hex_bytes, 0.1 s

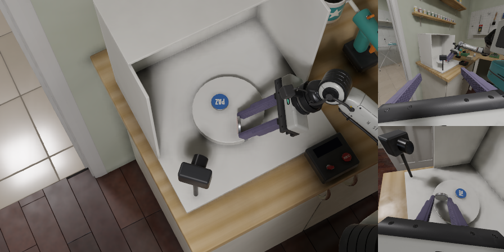R 102 1390 585, -70 71 -3, -4 0 100, 42. L -170 1230 45, 32 18 93, 94 -15 -30, 128. Camera 2315, -2 92 39, 100 2 0

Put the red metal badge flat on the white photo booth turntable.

7EE7FE80E800800800BF7800800800800800800000
